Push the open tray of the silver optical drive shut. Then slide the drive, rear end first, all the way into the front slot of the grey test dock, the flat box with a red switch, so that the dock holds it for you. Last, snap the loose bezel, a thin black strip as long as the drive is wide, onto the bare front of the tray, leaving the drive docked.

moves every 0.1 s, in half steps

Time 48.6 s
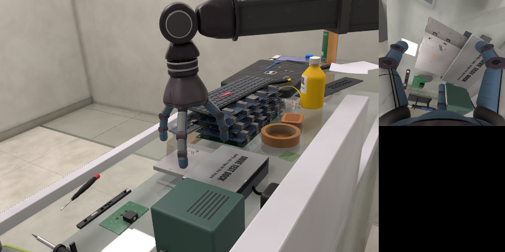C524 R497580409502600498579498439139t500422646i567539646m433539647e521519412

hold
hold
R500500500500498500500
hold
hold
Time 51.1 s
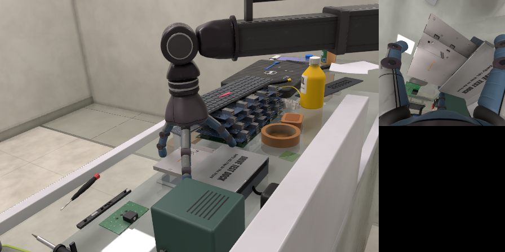C524 R497590409502600498583497444142t500422646i589551635m411551635e520528411

R507500495
R512500491
R520500486501500502500
R524500484
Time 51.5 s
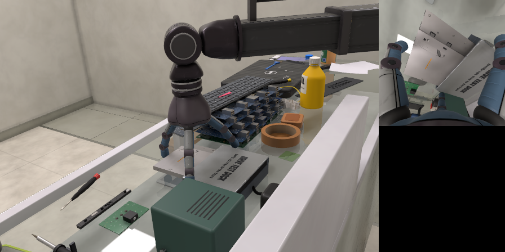C524 R499590407502600499583498444142t500422646i589551635m411551635e522528410

R528500483
R530500482501502502500
R530500482501502504500
R533500479
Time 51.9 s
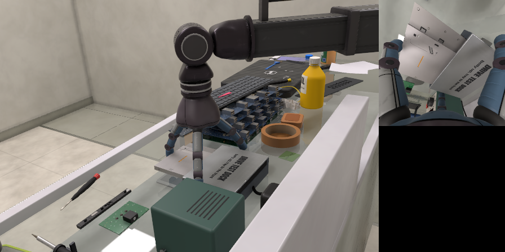C524 R503590405500600499582499443142t500416644i589551635m411551635e527528408

R535500478
R534500476503500501500
R529500480
R524498484
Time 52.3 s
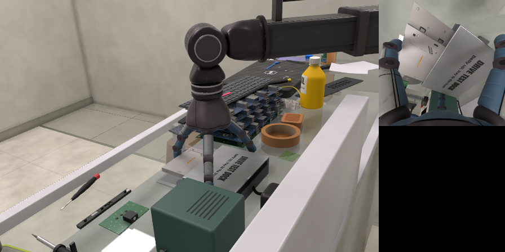C524 R507590402499600501582501443142t500416644i589551635m411551635e532528405

R515498490
R511498494500502500500
hold
hold
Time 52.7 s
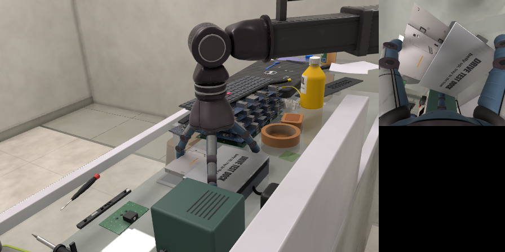C524 R508590401499600501582501443142t500416644i589551635m411551635e534528404

R504500499
hold
R507500495
R514500491501500502500
R518500487
R524500484501500504500
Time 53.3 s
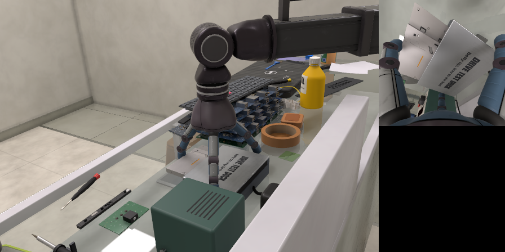C524 R509590400498600501582502443142t500416644i589551635m411551635e535528403

R524500484
R526500484
R522500485501500502500
hold
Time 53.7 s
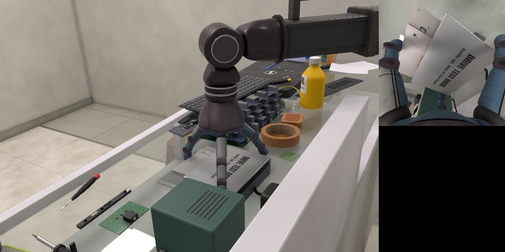C524 R513590398497600501582503443142t500416644i589551635m411551635e539528401

hold
hold
hold
hold
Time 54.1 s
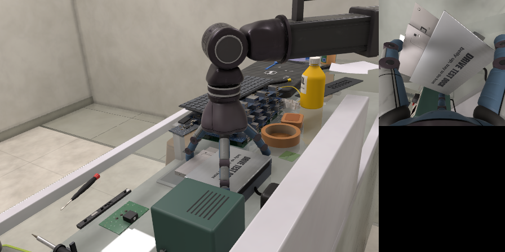C524 R514590398497600501582503443142t500416644i589551635m411551635e540528401

hold
Rt500494498i495498503m504498503
Rt500487495i483491511m516491511
Rt500487494i482490510m518490510
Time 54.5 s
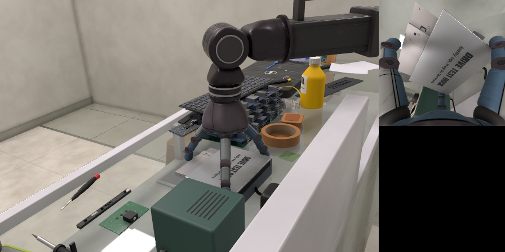C524 R514590397497600501582503443142t500408642i583547640m415548639e540528400

Rt500500501i477487511m502499502
Rt500507504i476488511m514494508
Rt500515507i474490510m517492508
Rt500522509i473492509m520491509
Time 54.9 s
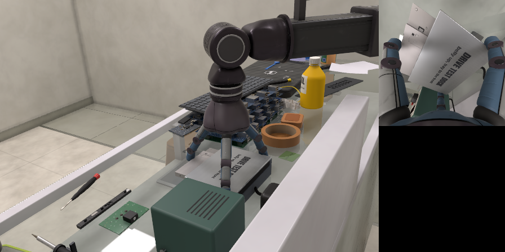C524 R514590398498600501582503443142t500413644i580544642m414546638e541528400

Rt500526509i472494509m519493509
Rt500528509i473493509
Rt500525508i473491510m521493511
Rt500519506i472489510m522492511
